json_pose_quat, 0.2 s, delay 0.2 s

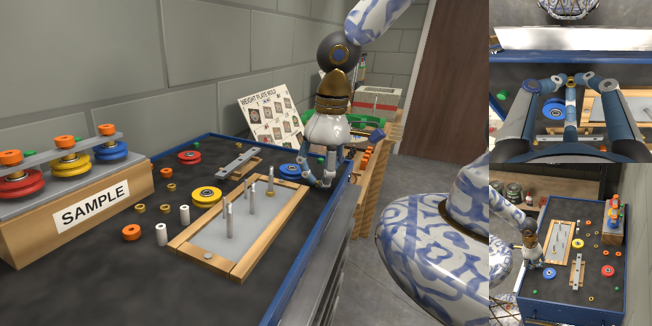R 356 26 19, 0 0 -100, 49 87 0, 14, tips 0 -14 147, 13 7 146, -13 8 147. Base. Camera 234 569 295, 45 -79 -41, -87 -50 1
{"arm": {"position": [0.356, 0.026, 0.019], "rotation": [0.002, 0.251, 0.968, -0.001], "gripper": 0.014, "thumb": [0.000, -0.014, 0.147], "index": [0.013, 0.007, 0.146], "middle": [-0.013, 0.008, 0.147]}, "base": [0.000, 0.000, 0.000]}

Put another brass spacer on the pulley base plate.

{"arm": {"position": [0.351, 0.075, 0.047], "rotation": [0.002, 0.259, 0.966, -0.001], "gripper": 0.000, "thumb": [0.000, -0.011, 0.145], "index": [0.010, 0.005, 0.144], "middle": [-0.009, 0.005, 0.144]}}
